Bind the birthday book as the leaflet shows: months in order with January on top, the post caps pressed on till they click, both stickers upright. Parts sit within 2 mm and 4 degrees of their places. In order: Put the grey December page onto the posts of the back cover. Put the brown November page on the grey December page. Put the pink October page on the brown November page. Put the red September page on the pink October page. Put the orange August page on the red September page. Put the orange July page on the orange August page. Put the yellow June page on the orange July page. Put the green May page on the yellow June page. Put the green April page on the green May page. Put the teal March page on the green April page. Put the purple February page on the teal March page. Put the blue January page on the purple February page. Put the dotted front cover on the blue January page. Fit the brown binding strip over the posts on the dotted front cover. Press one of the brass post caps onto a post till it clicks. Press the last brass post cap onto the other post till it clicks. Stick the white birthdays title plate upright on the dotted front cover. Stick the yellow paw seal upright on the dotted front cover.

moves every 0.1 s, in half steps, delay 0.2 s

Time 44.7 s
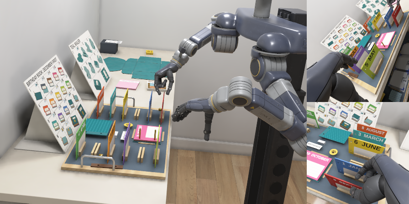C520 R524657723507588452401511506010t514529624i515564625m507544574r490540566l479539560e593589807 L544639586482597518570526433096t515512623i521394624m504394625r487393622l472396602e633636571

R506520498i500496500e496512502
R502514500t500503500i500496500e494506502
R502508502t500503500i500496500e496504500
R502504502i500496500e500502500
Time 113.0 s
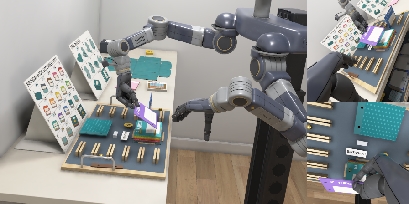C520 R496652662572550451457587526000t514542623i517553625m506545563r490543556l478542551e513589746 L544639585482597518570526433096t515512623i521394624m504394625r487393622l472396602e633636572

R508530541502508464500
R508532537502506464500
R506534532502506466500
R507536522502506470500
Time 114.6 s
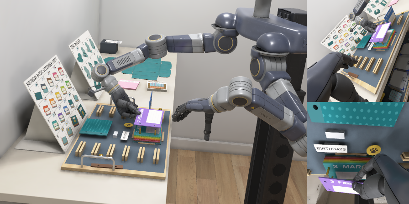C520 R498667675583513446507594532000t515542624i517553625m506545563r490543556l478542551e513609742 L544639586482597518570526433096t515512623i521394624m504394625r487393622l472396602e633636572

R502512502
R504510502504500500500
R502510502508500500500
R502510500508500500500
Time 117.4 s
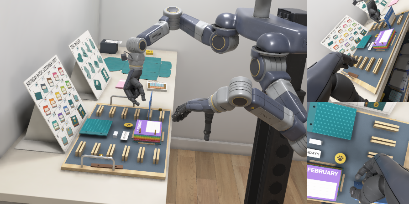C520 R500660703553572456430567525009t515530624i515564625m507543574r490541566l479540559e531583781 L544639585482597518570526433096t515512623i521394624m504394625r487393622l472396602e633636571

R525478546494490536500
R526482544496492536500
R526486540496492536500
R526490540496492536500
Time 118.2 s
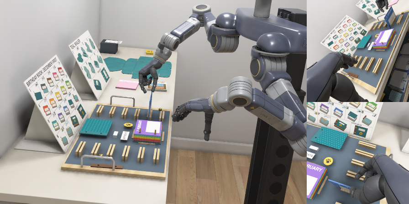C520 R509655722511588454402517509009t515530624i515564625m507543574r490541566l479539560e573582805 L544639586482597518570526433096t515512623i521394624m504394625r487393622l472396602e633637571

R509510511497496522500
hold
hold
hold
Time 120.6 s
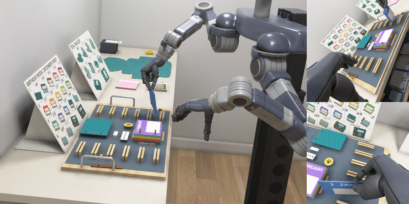C520 R509651719516588455404525513000t513540623i517551625m507543567r490541560l479540554e570578804 L544639585482597518570526433096t515512623i521394624m504394625r487393622l472396602e633636571

R488498459502508466500m500500497r499501498l500501498
R486500457502506466500
R486502457500506466500
R486506457500508466500m500501499r500501499l500501499
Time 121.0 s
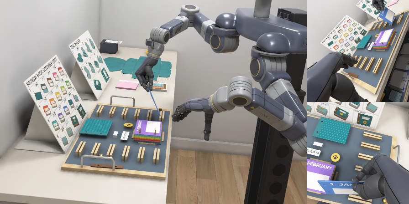C520 R507650710537581455415549520000t514540624i517551625m507543564r490542557l479540552e552581798 L544639586482597518570525433096t515512623i521394624m504394625r487393622l472396602e633636571

R486508457502506466500
R488512457502506466500
R488514457500506466500
R488516457500506466500e449526445
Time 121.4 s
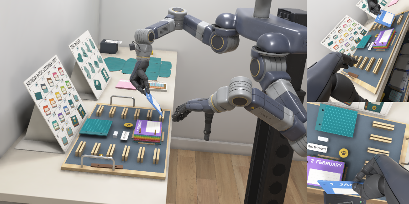C520 R504652699557568453435572525000t513540624i517551625m507544563r490542556l478542551e533586784 L544639586482597518570526433096t515512623i521394624m504394625r487393622l472396602e633637571

R488518457500506466500e450526437
R489520455500506466500
R488524457500506466500
R490526459500508466500t507525489m500501500
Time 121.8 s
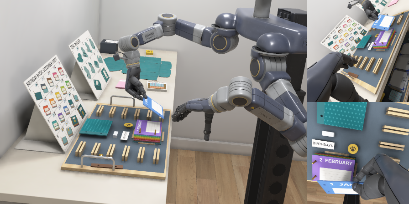C520 R502655689571550450458586527000t513540624i517551625m507544563r490542556l478542551e522592771 L544639585482597518570526433096t515512623i521394624m504394625r487393622l472396602e633637571

R492526461500508466500
R492526463500506466500
R492528467502506466500
R494530474502506466500
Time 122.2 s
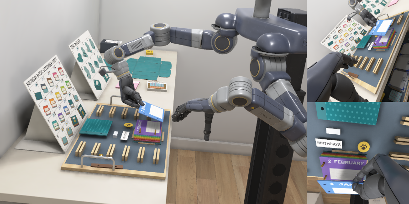C520 R500660681578533447480594529000t514540624i517552625m507545563r490542556l478542551e517600761 L544639585482597518570526433096t515512623i521394624m504394625r487393622l472396602e633637571

R497530482502504468500e490540429
R500518492501504480500e495520456
hold
hold
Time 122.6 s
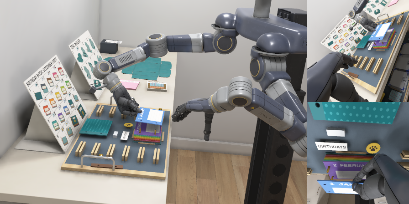C520 R499665675582513444506595531000t514540624i517552625m507545563r490542556l478542551e514610744 L544639585482597518570526433096t515512623i521394624m504394625r487393622l472396602e633636572

hold
hold
hold
R496514500508496496500
R492524500516492495500
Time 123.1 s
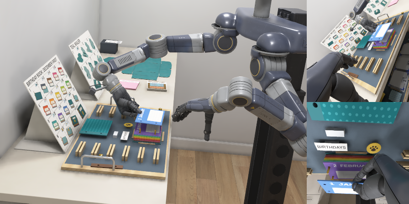C520 R499665675582513444506595531000t514540624i517552625m507545563r490542556l478542551e514610744 L544639585482597518570526433096t515512623i521394624m504394625r487393622l472396602e633636572

R496522498512494497500t508525488
R502514500
R504512502502500500500
R502510504504500500500
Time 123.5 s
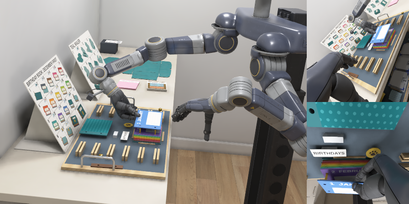C520 R497669675584515448507592538000t514540624i517551625m507545563r490542556l478542551e513611736 L544639585482597518570526433096t515512623i521394624m504394625r487393622l472396602e633636572

R502510502506500500500
R502510500508500500500
R502508502
R502502502
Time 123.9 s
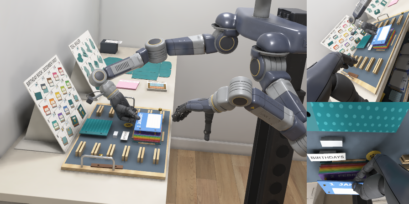C520 R498672675584517448507591541000t514540624i517552625m507545563r490542556l478542551e513612734 L544639585482597518570526433096t515512623i521394624m504394625r487393622l472396602e633636572

hold
hold
R502498502504500498500t504513496i502487495
R502498502506500498500t499500500i500499500
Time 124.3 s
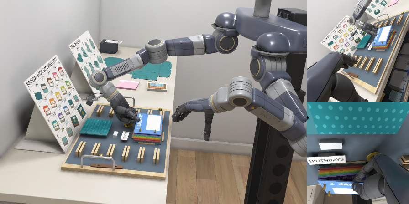C520 R498673675584518449507590543000t514540624i517552625m507545563r490542556l478542551e513613732 L544639585482597518570526433096t515512623i521394624m504394625r487393622l472396602e633636572

Rt500498500i500501500
R500498506500500502500t501498500i500502500
R493494524501500510500t501497499i500503499
R484492541501500518500t501493500i499510500m500500502r500499502l500499501
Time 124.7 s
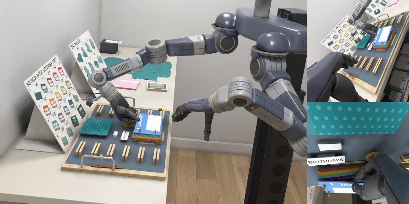C520 R498673675584519449508588546000t513538624i517553626m507545563r490542556l478542551e513613731 L544639585482597518570526433096t515512623i521394624m504394625r487393622l472396602e633636572

R478488539500498526500t501491500i499512499m500498506r500497503l501497503
R475486525502496530500t501494501i499508500m500499504r500498506l501498505e498460538
R473486508504490532500m500499507r500499504l500499503e497458516
R474488496504484530500r500500503l500500502e498464496
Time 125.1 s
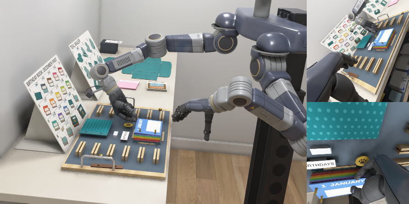C520 R493672682581532450494588547008t515530624i516564625m507544567r490540559l478539553e513608740 L544639586482597518570526433096t515512623i521394624m504394625r487393622l472396602e633636572

R474490492504482530500m499500505r500500502l500500502e495468486
R472494492504482532500i500499500r500500502
R472498492504482532500m500500502r500500502
R470498492504482532500r500500502l501500502
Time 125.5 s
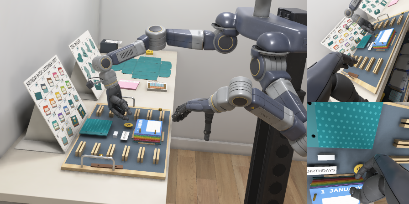C520 R487671681576552461468582547010t515529625i515565625m506544573r490540563l478539557e512600741 L544639585482597518570526433096t515512623i521394624m504394625r487393622l472396602e633636572

R468498492504480532500m500500501r500500502
R471498490504480532500
R471498490504482532500l500500501
R470498492504482532500
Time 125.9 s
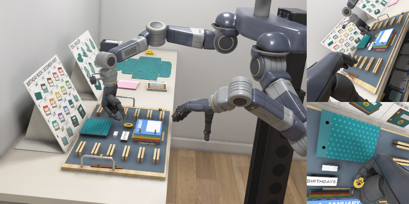C520 R479671680566571474442570542010t515529625i516564625m506544574r490540565l479539559e512595739 L544639585482597518570526433096t515512623i521394624m504394625r487393622l472396602e633636572

R470498492504482532500e501476490
R470498492504482532500
R468496492504480532500
R470496492504480532500
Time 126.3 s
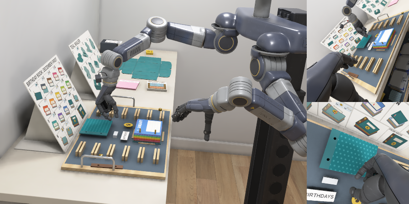C520 R470672677547587486419549533010t515529625i516564625m506544574r490540566l479539559e512589738 L544639585482597518570526433096t515512623i521394624m504394625r487393622l472396602e633636572

R470496492504482532500
R470498492504482532500
R472500494504480532500e502486494
R474502494504480532500e502486492
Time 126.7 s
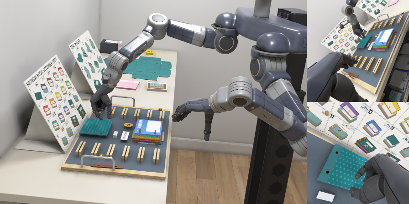C520 R462671675526596495406526522010t515529625i516564625m506544574r490540566l479539559e512586736 L544639585482597518570526433096t515512623i521394624m504394625r487393622l472396602e633636572

R478506497502482532500e500490492
R486512497502482530500e500502502
R494508500503490518500e498512502
Re500508502
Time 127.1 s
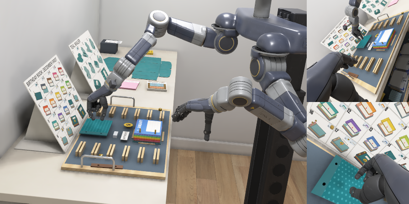C520 R457673674505600499401505509010t515529625i516564625m506544574r490540566l479539559e513583735 L544639585482597518570526433096t515512623i521394624m504394625r487393622l472396602e633636571

hold
hold
Ri499500500
Rt500492502i499510501m500501505r500500501
Rt498472501i499529499m499512524r499502516l501499506
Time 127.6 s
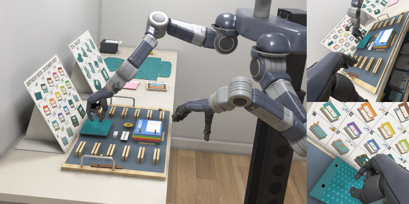C520 R456674674500600500400500506010t515529625i515565625m506544574r490540566l479539559e512585736 L544639585482597518570526433096t515512623i521394624m504394625r487393622l472396602e633637571

Rt498453494i501549491m497546540r497524542l499506528
Rt500447483i504549485m498577529r496566545l494539545
Rt500461482i505535484m499574508r497585521l490579524
R502500502t499479486r500560500l491576498
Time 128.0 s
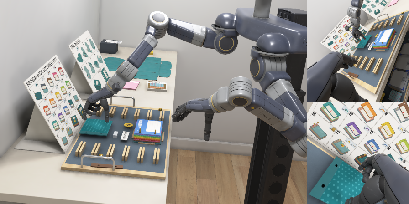C520 R456674674500600500400500506077t514494624i516603622m504569610r488549597l479539578e512585736 L544639585482597518570526433096t515512623i521394624m504394625r487393622l472396602e633637571

Rt501493494i503508494r502526492l494547479
Rt501497497r501512494l500515485
R502502502t502503503i501496504m500496504r500501502l503497503
R504514502t501504504l504495505
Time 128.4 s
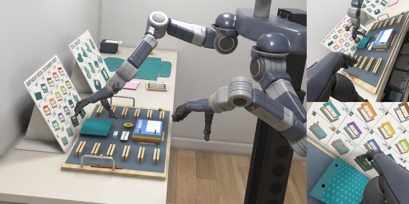C520 R456674674500600500400500506096t514464608i521629608m504630609r488623608l468621588e512585736 L544639585482597518570526433096t515512623i521394624m504394625r487393622l472396602e633637571

R504528502t500505504i500494505m500495505l502495505
R504536504t500505503i500494504m500495504r500495504l501495505
R504538504498498500500i500494504m500494504r500495504l500495504e496540504
R504528502t500503502i500495504m500494504r500495504l500495504e498536508
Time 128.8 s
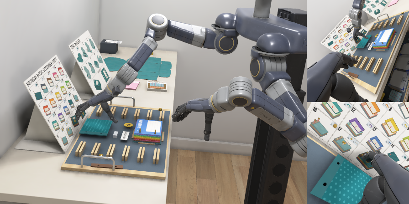C520 R456678674500600500400500507096t515468611i521623613m504625613r487624611l472615594e512587735 L544639585482597518570526433096t515512623i521394624m504394625r487393622l472396602e633637571

R502518504t500502502i500496504m500495504r500495504l500496503
R502508502t500502501i500495503m500495503r500495504l500495504
Rt500503502i500493504m500495503r500494504
Rt500504503i500492504m500495503r500493504l500495503
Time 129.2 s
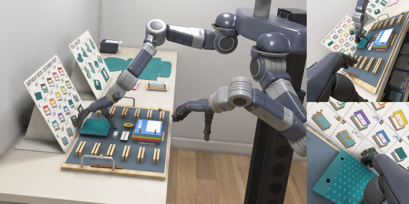C520 R457684675500600500400500506096t515473615i521616618m504617619r487616617l472609599e512593736 L544639585482597518570526433096t515512623i521394624m504394625r487393622l472396602e633636572

Rt500505503i500495503m500496503r500493503l500495503
Rt500506503i500495503m500495503r500493503
Rt500505503i500496503m500495503r500494501l500499501
Rt500504503i500494503m500495503
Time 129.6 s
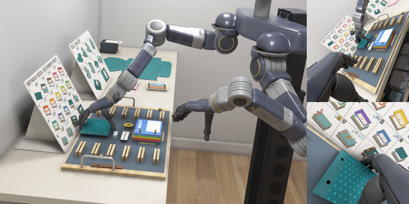C520 R457684674500600500400500506096t515478618i521610622m504612622r487609620l472603603e512593736 L544639585482597518570526433096t515512623i521394624m504394625r487393622l472396602e633636572

Rt500504503i500499501m500495502r500495500l500499500
Rt500501500m500494501r500500501l500497502
Rm500494500l500499500
Rm500499500l500501499
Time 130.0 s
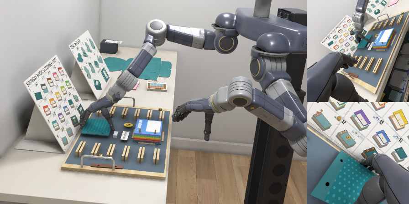C520 R457684674500600500400500506096t515479620i521608623m504607625r487604621l472601604e512593736 L544639585482597518570526433096t515512623i521394624m504394625r487393622l472396602e633636572

R504498502t500511504i500496501l500499500
R510478503t500513505i500495502m500499501l500499501
R520458501m500497501r500501500l500499501
R544450497498502502500t500511504m500499500
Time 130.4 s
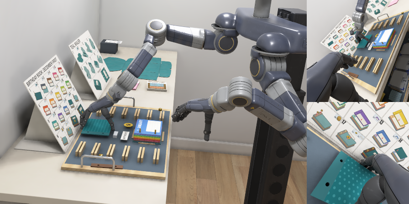C520 R457683674500600500400500506096t515481620i521607624m504606625r487605622l472601604e512593736 L544639585482597518570526433096t515512623i521394624m504394625r487393622l472396602e633636572

R572454494m500499500r500499500e505460512
R587464493498500500500t500509503e506462506
R593476493e506468504
R595484493e504478498
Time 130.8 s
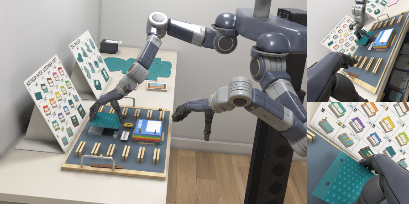C520 R471673673499600498400499506096t515482621i521608623m504605625r487606622l472600605e513584740 L544639585482597518570526433096t515512623i521394624m504394625r487393622l472396602e633637572

R597486494498500498500e502484494
R597488492e501488490
R593488493498500500500e501490484
R582490495498500500500e499496486
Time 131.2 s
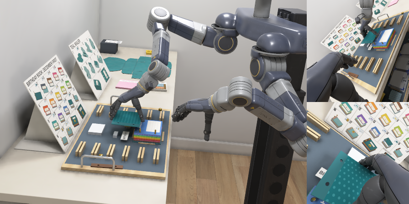C520 R490670671500600497400500506096t515482621i521608624m504605625r487606622l472600605e513580740 L544639585482597518570526433096t515512623i521394624m504394625r487393622l472396602e633636571

R568492498e499500486
R550500499498500500500e499502484
R534506500
R518504501
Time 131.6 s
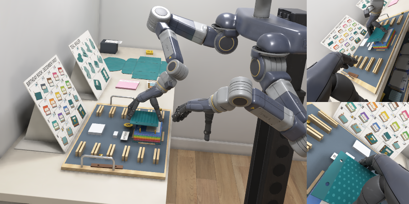C520 R506668670500600496400500506096t515482621i521608624m504605625r487606622l472600605e513579736 L544639585482597518570526433096t515512623i521394624m504394625r487393622l472396602e633636571

R506502500
Rt501508503r500498501
hold
hold
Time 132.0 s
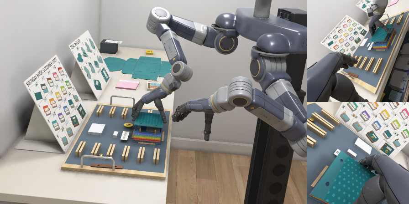C520 R509669670499600495400500506096t515482621i521608624m504605625r487606622l472600605e513580734 L544639585482597518570526433096t515512623i521394624m504394625r487393622l472396602e633637571

R500504500502500496500
R498512498506502494500
R500512498506502496500
R500510500
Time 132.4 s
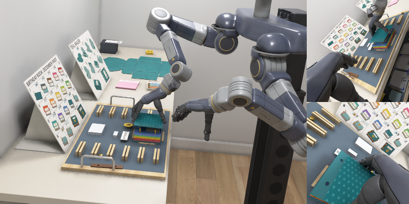C520 R509670669501600497400502507096t516482621i521607624m504605625r487605622l472600605e513580734 L544639585482597518570526433096t515512623i521394624m504394625r487393622l472396602e633637571

R502510502
R502514502
R502516502
R502516502t499508503r500499500
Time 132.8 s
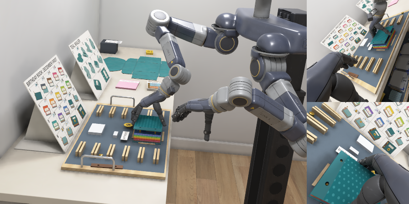C520 R509673669502600499400502507096t516482621i521607624m504605625r487605622l472600605e513582732 L544639585482597518570526433096t515512623i521394624m504394625r487393622l472396602e633637571

R502510502
hold
hold
hold
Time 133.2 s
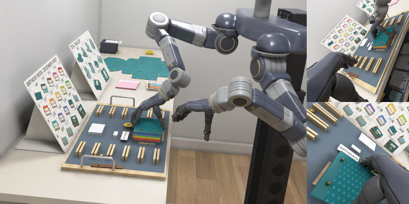C520 R509676669502600499400502508096t515482621i521607624m504605625r487606622l472600605e512585731 L544639585482597518570526433096t515512623i521394624m504394625r487393622l472396602e633637571

R502500502t500504501i500497501r500499500
Rt501500500i500501500m500499500r500499500
R500500502t500499499i500502499m500502500r500502499l500502499
R500496502t500498499i500506497m500504499r500504498l500503498
R502482502t499497498m500505498r500505498l500505497e502482502
R502468502t500494496i500507496m500509495r500508495l500509494e504472504
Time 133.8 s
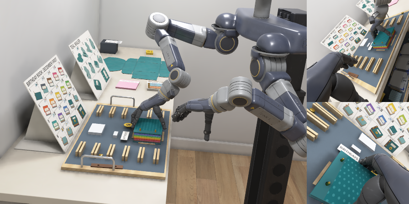C520 R509676669502600499400502507096t516480620i521608623m504605625r487606622l472600604e512585731 L544639585482597518570526433096t515512623i521394624m504394625r487393622l472396602e633637571

R502460502t500497497i500504497m500508495r500508496l500509494e506472508
R502458504t500499499l500507495
R502472504t502501500l500504497
Rt502501500r500501499
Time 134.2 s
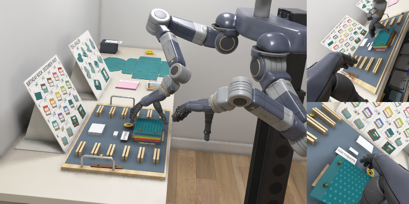C520 R509670669502600499400502508096t515475617i521615619m504614621r487614617l472609599e513580732 L544639585482597518570526433096t515512623i521394624m504394625r487393622l472396602e633637572

Rt499501501
hold
Rt499501500
Rt500501500i499498501m500493501r500498501
